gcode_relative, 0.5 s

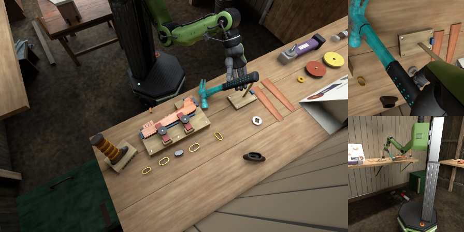R 641 -475 1035, 36 -88 -30, 42 44 -79, 96, tips 15 -12 123, 21 105 124, 4 105 126, -13 99 123. Base. Camera 603 -944 1623, -18 39 -90, 92 40 -1

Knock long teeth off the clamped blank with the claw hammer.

G91 G1 X6.5 Y-8.8 Z0.5 A1.5 B0.1 C-2.0 S96.0
M100 (thumb) 0.0 -0.9 -0.5
M100 (index) 0.3 1.0 -0.1
M100 (ring) 0.5 6.2 -1.0
